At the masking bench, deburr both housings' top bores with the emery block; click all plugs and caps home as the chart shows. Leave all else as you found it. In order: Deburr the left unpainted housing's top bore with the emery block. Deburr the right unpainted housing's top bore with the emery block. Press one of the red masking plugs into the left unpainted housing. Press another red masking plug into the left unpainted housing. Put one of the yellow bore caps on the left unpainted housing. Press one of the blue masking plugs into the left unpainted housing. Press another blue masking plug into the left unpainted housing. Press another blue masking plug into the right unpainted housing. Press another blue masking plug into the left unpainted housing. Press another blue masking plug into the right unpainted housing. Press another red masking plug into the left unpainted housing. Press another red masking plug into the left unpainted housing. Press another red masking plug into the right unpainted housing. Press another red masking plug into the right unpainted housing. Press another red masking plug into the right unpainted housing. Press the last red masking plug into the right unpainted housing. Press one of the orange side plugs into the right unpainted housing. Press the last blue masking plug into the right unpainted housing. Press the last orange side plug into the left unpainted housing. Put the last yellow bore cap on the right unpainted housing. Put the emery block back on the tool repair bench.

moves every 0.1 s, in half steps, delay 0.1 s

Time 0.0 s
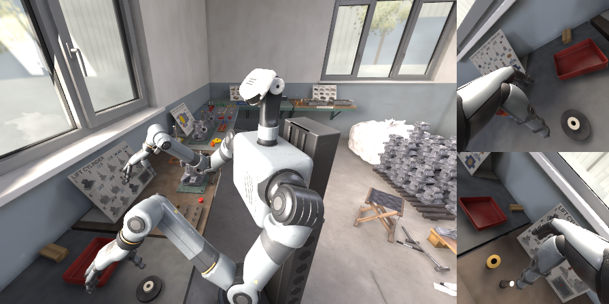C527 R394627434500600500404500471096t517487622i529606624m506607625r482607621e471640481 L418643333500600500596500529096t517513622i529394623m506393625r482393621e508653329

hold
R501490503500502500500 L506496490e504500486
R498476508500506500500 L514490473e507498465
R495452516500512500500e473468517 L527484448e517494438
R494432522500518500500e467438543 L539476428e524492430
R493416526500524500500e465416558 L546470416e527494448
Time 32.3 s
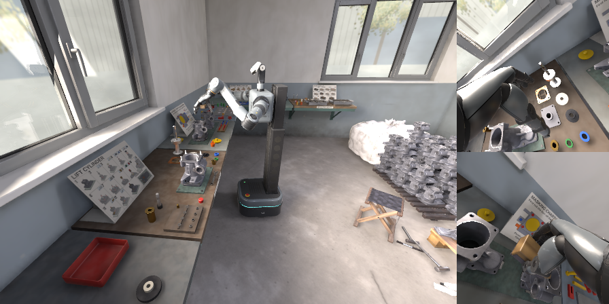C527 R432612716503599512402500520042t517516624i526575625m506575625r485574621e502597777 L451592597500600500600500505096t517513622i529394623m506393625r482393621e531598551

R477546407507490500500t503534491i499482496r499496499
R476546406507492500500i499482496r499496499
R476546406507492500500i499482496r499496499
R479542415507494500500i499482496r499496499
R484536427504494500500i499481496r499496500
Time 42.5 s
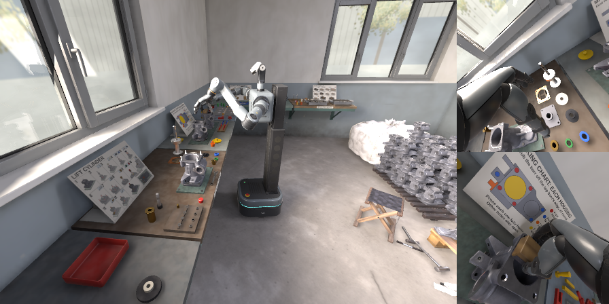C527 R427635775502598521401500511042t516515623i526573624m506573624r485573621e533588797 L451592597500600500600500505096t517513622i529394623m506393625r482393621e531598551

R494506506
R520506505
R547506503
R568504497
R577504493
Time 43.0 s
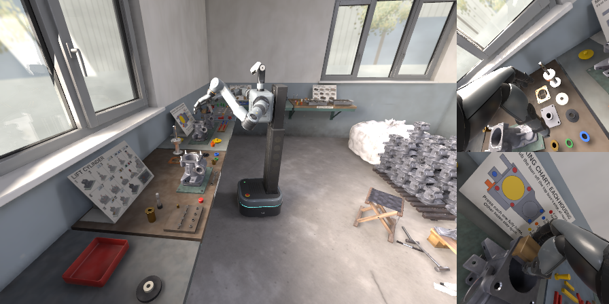C527 R430635775502598521401499511042t516515623i526573624m506573624r485573621e540580799 L451592597500600500600500505096t517513622i529394623m506393625r482393621e531598551

R573504491
R557506488
R537506490
R508506495
R480506502
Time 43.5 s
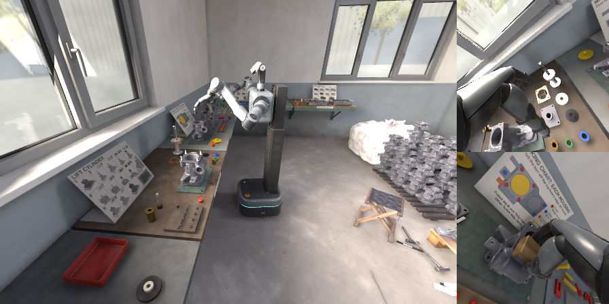C527 R445635773502598521401499511042t516515623i526573624m506573624r485573621e547560795 L451592597500600500600500505096t517513622i529394623m506393625r482393621e531598551

R453504509e472604527
R439504512
R455506505
hold
hold
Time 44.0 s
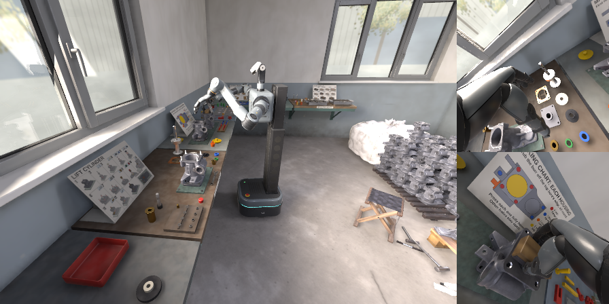C527 R434635774502598521401500511042t516514623i526573624m506573624r485573621e541579799 L451592597500600500600500505096t517513622i529394623m506393625r482393621e531598551

hold
R500488500
R500468500
R503452495497502501500
R510444483495504501500
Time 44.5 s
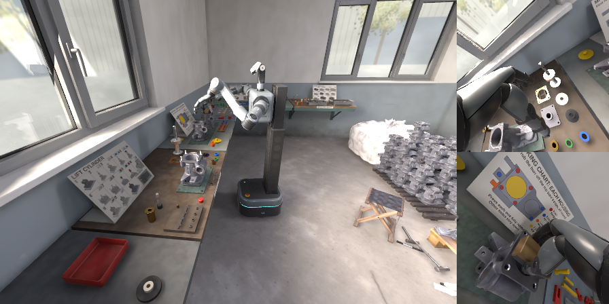C527 R434631774502598520401500511042t516515623i526573624m506573624r485573621e541576799 L451592597500600500600500505096t517513622i529394623m506393625r482393621e531598551

R517428473492508502500
R521414466489512503500
R522406460485514502500
R524404461483516501500
R522404460485514502500
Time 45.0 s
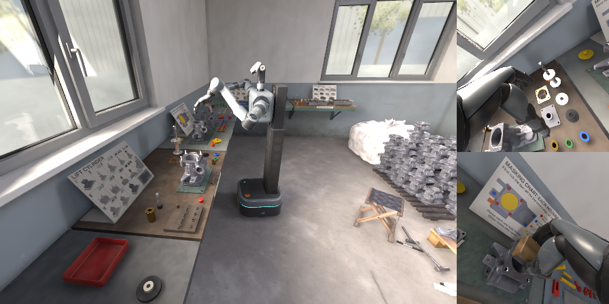C527 R439610765502600510402499521042t516515623i526573624m506573624r485573621e545563796 L451592597500600500600500505096t517513622i529394623m506393625r482393621e531598551

R521410461486512503500
R516430470489510503500
R512452479
R506476490498502499500
hold
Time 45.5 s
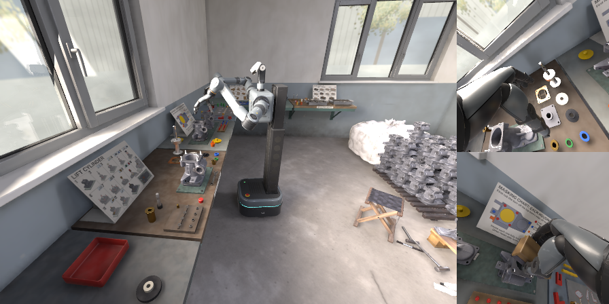C527 R443591757500600500404499529042t516515623i526573624m506573624r485573621e544563796 L451592597500600500600500505096t517513622i529394623m506393625r482393621e531598551

hold
hold
hold
R500498500
hold
Lr501508501
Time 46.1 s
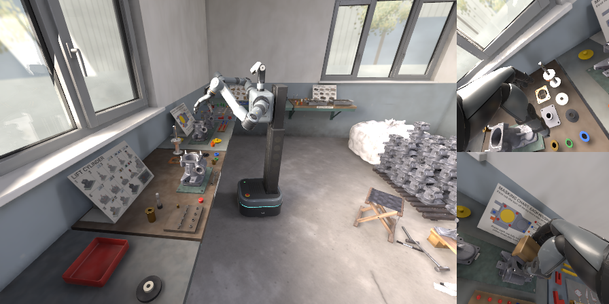C527 R443591757500600500405500530042t516515623i526573624m506573624r485573621e544564796 L451592597500600500600500505096t517513622i529394623m506393625r482393621e531598551

Lr503537497
Lr505562472
Lr504553453
Lr501525453
hold
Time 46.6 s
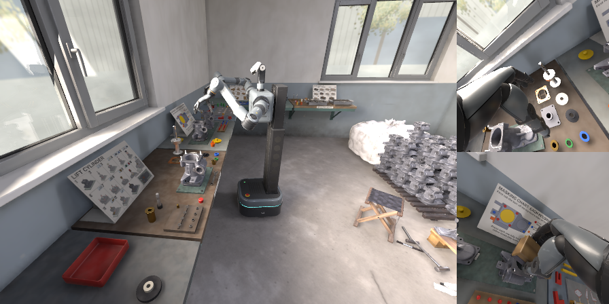C527 R443591757500600500405500530042t516515623i526573624m506573624r485573621e544564796 L451592597500600500600500505096t517513622i529394623m506393625r487459584e531598551

hold
Lr500500497
L501502510500502500500t500495501i499505501m500506500
L500508531500504500500t500489502i499511501m500511500
L498516557500508500500t500486502i499512501m500512500
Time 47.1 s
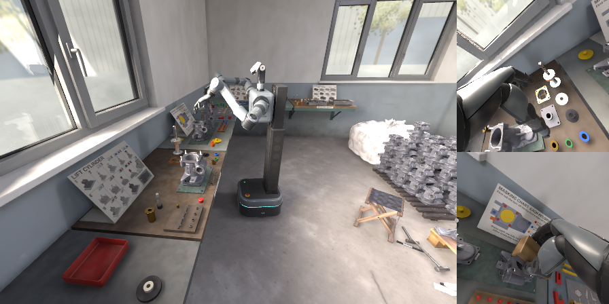C527 R443591757500600500405500530042t516515623i526573624m506573624r485573621e544564796 L451592599500600500600500504096t517511622i529398625m506397625r487460567e530598552

L497522582502512501500t500489501i499512500m500512500
L497526597501514503500i499511500m500512500
L499530605501516503500i499511500m500512500
L504534605502518501500t500497498i499511500m500512500
L507538605502518501500t500492499i499512500m500512500
